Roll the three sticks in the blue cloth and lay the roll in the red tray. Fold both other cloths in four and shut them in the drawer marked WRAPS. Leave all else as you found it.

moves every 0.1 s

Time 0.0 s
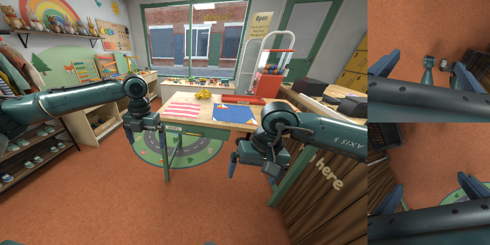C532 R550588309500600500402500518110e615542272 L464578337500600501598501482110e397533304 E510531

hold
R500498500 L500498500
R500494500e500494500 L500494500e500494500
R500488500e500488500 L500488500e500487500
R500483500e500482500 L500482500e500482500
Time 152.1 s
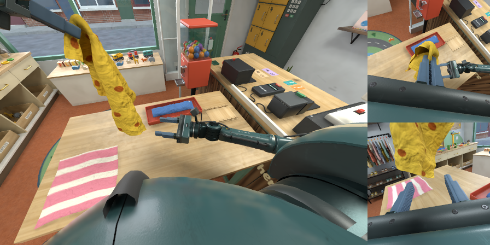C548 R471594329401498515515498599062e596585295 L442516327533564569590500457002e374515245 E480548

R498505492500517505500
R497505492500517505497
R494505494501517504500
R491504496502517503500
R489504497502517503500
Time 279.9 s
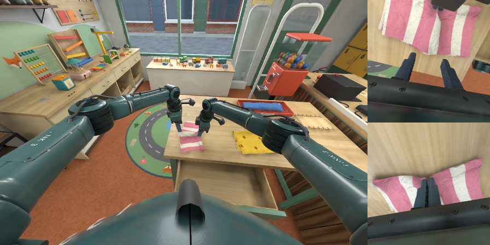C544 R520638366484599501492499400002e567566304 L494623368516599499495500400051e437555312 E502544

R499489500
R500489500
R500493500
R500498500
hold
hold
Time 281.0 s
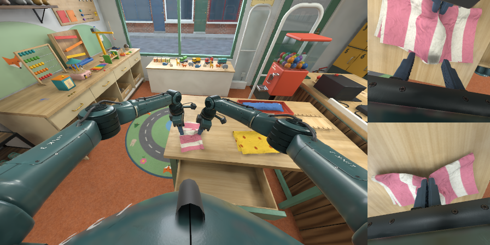C544 R519635367477597501492499400002e571565303 L498630368519598498493500400054e441559311 E502544

R500501500500500505500 L507515500500501498500
L505513500
R500501500 L502511500
R500502500 L501509500
R500502500 L502509500
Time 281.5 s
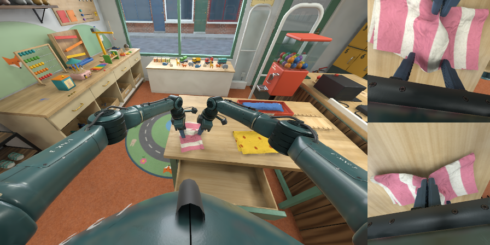C544 R519635367474597501492499400002e572566303 L500636368520598498492500400054e445563310 E502544

R500502500 L502509500
R500502500 L502509500
R500502500 L501509500
R500502500 L501508500
L500505500
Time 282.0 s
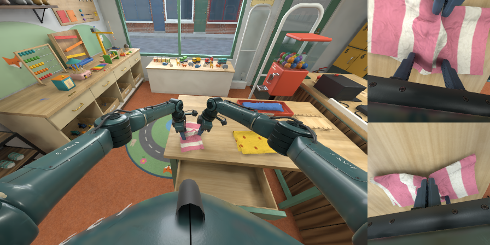C544 R519636367474597501492499400002e571567303 L501640368521598498493500400054e448565309 E502544

hold
hold
L500503499500500500494
hold
hold
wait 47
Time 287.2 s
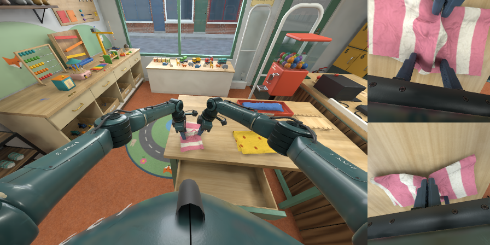C544 R519636367474597501492499400002e571567303 L501640368521598498493500400048e448565309 E502544

L500503500500500500494
hold
hold
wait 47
L499503500500500500494
hold
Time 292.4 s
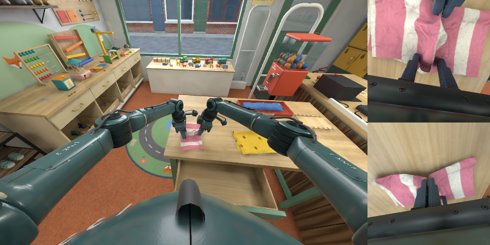C544 R519636367474597501492499400002e571567303 L501640368521598498493500400037e449565309 E502544

hold
L499503499500500500497
hold
hold
L500503500500500501497
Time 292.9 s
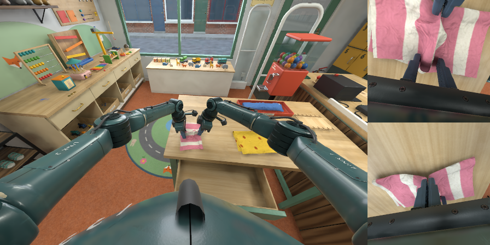C544 R519636367474597501492499400002e571567303 L501640368521598498493500400034e448565309 E502544

L500503500500500501497
L499503500500500500497
hold
hold
L500503499500500500496
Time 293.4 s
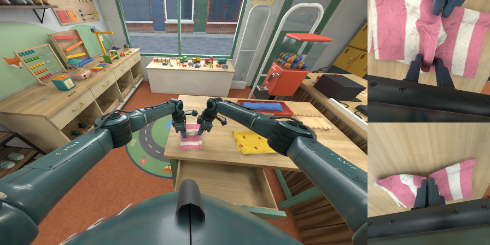C544 R519636367474597501492499400002e571567303 L501640368521598498493500400024e448565309 E502544

hold
L499503500
hold
hold
L499503500500500500494
hold
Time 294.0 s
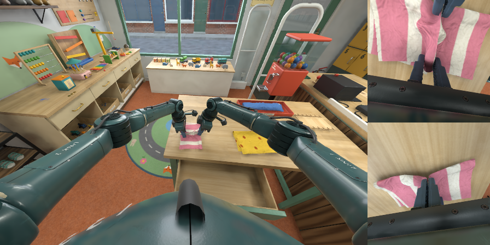C544 R519636367474597501492499400002e571567303 L501640368521598498493500400019e448565309 E502544

L500503500500500501497
hold
hold
hold
L499503499500500500496
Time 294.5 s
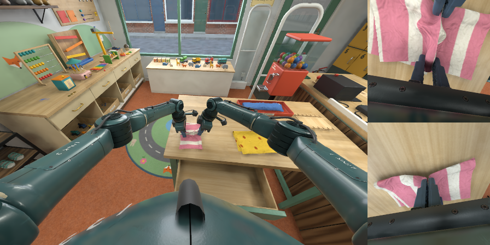C544 R519636367474597501492499400002e571567303 L501640368520598498493500400012e449565309 E502544

hold
hold
hold
L499503500500500500496
hold
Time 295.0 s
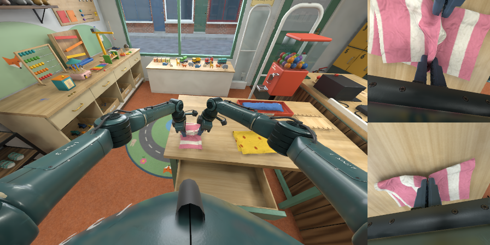C544 R519636367474597501492499400002e571567303 L501640368521598499493500400008e448565309 E502544

hold
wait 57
R500499500 L499499499
R500498500 L498496499
R501497500 L497493500
R501496500 L497491500500500500495
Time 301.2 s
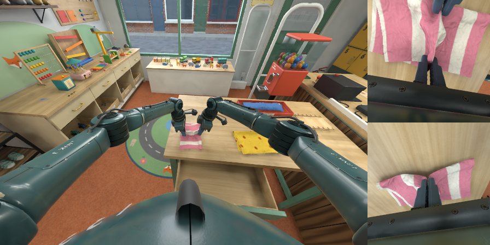C544 R520635366474597501492499400002e572566303 L500638367521598499493500400005e446564309 E502544

R501496500 L498491500e495493504
R500497500 L498492501e496492503
R500496500500500499500 L497491501
R500493500500500498500 L496491500
R501492500500500498500 L496490500
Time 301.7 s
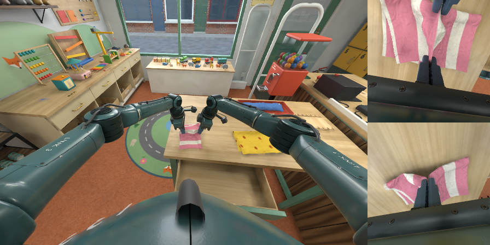C544 R519632366475597501492499400002e572565303 L499633367521598499492500400003e443561310 E502544

R502492500500500497500 L496490500
R502493501500500497500 L496490501
R502493501500500497500 L495491501
hold
hold
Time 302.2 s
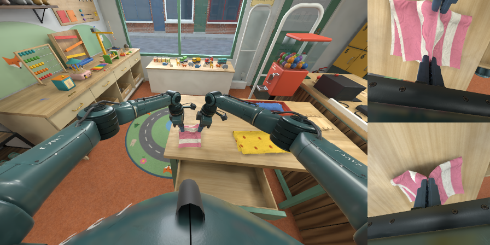C544 R519629367478598501493500400002e572563304 L498629367521598499492500400003e440559311 E502544

hold
R502497500 L498496501
R501493499 L498493501
R501491500 L499491502
R501491500 L500490501
R501487499 L500487500
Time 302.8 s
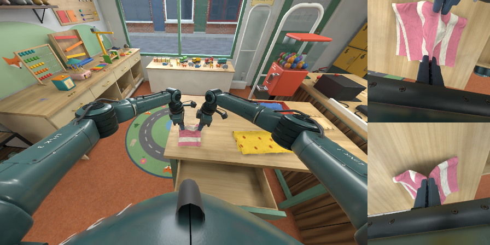C544 R519626366479598502492500400002e573562304 L498626368521598499492500400003e440557312 E502544

R501483499 L499483500
R501481499 L499481499
R501481499 L500481499
R501481499 L500482499
R501481499e504489502 L500481499
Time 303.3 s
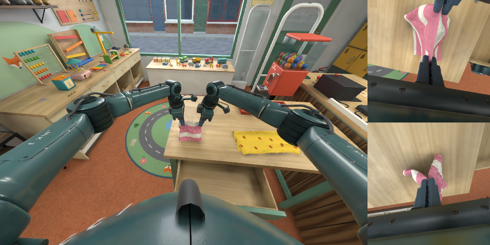C544 R519617366479598502492500400002e576558305 L498617367521598499493500400003e437553312 E502544

R501481499e504488502 L499481499
R501483497e505490501 L500482498
R503488490 L502488490499501500500e493490501
R504494482499501500500 L503494482
R505496478 L504496479
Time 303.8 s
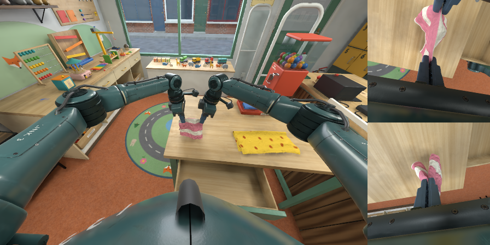C544 R520608363479598502492500400002e581554304 L499609364521598498492500400003e433548313 E502544

R505496478 L504496478500501500500
R505497478500501500500 L504496478
R504498478 L504497479
R504499477 L504499478
R504500477 L503501477499501500500
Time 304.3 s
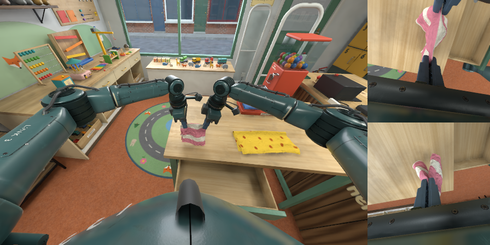C544 R522607351479598502491500400002e591554299 L501607353521598499491500400003e426548312 E502544

R504501477 L503501477
R504501477 L503501478
R504501477 L504501478
R504502477499501500500e513498492 L504502477e494497499
R503502478 L503502477
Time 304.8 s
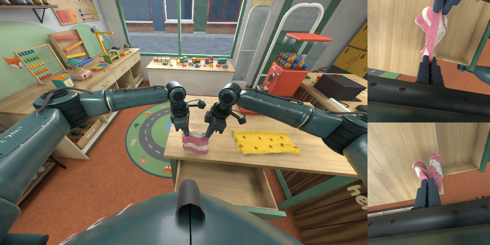C544 R524607338479598502490499401002e599555294 L503607340521598498490500400003e423548311 E502544

R503501478 L503501478500501500500
R503501477500500499500 L504501478
R504501477 L504501478
R504501477 L503501477
R503501479 L503501479
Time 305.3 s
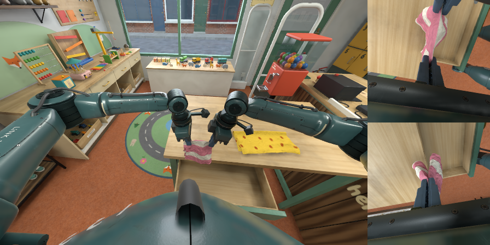C544 R526607325479598502490500401002e605555290 L505608328521598498489500401003e420548310 E502544

R502501487 L502500487
hold
R500500500 L500500500
hold
R500499500500501500500
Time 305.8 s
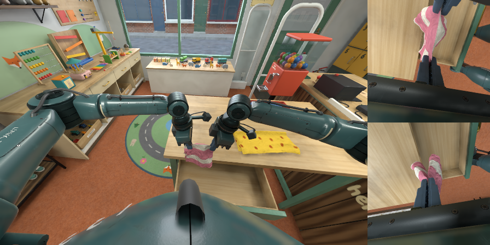C544 R527608322479598502490499401002e606555289 L505608324521598498489500401003e420548310 E502544

hold
hold
hold
hold
hold
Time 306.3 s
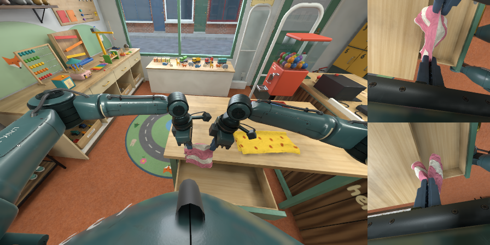C544 R527607322479598502489499401002e606555289 L505608324521598498489500401003e420548310 E502544

hold
hold
hold
hold
hold
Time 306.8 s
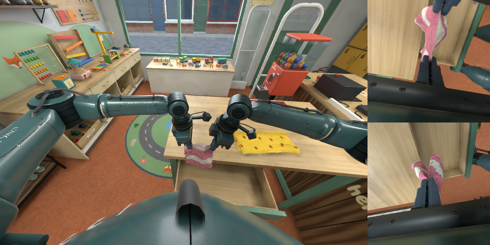C544 R527607322479598502489499401002e606555289 L505608324521598498489500401003e420548310 E502544

hold
hold
hold
hold
hold
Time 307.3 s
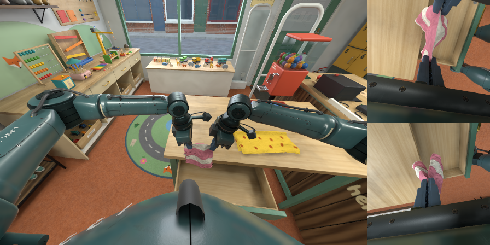C544 R527607322479598502489499401002e606555289 L505608324521598498489500401003e420548310 E502544

hold
hold
hold
hold
R500508496503500500500 L499508496502501500500
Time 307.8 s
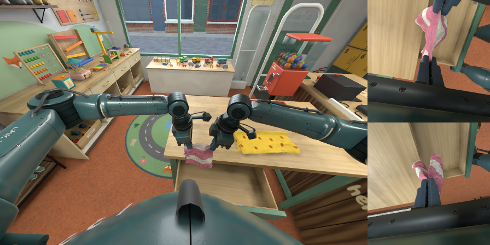C544 R527607322479598502489499401002e606555289 L505608324521598498489500401003e420548310 E502544

R499516492505500500500 L499516491505501500500
R499520490506500499500 L499520489506500499500
R499520490506500499500 L499519490506500499500
R499519490506500499500 L499520490506500500500
R500519491507500499500 L499519492507500500500e500505499
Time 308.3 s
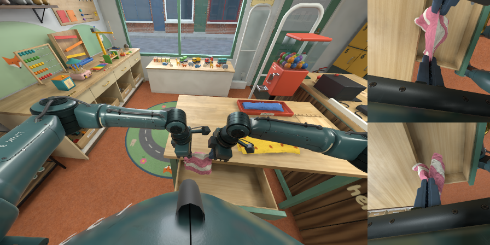C544 R526617317480597512489510401002e608560285 L505617319522597508489511401003e419553309 E502544

R500519497509500499500 L499519497509500499500
R501518503511500499500 L500518502511500499500
R501517506512500499500 L500518505512500499500
R501517506513500498500 L500517506512500499500
R501517505513500498500 L500517506512500499500
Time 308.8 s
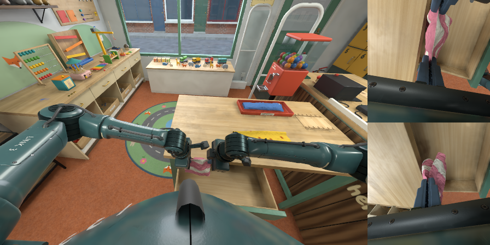C544 R526627318482593531489530405002e608566282 L505627320524593527489530405003e419558308 E502544

R501517505512500498500 L500517506512500499500
R501516506510500499500 L501516505510500499500
R501514506508500499500 L500514505508500499500
R501513505506500499500 L500513505507500499500
R501513505506500499500 L500513505506500499500
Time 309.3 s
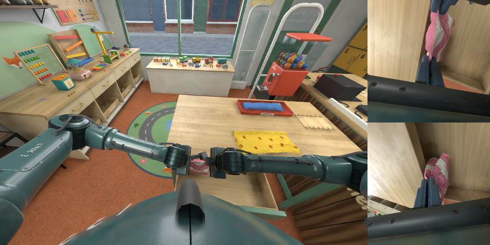C544 R526635321484587547490546412002e607572279 L505635323526587543490546412003e420565306 E502544

R501513506506500499500 L500513506506500499500
R501512504506500499500e498506498 L500513505506500500500
R500510500 L499510501504500500500
R500507497 L499507497
R500507495 L499506495
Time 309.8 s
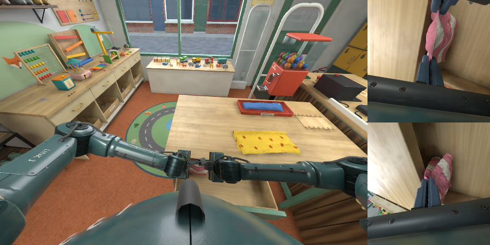C544 R527641322485583553490552415002e606575278 L506641325527583549491553416003e421570304 E502544

R500506494 L499506494
R499505493 L498506492
R499505491499500500500 L498505490499500500500
R499505489 L498505489498500500500e501501500
R499504489498500500500 L498505489498500501500
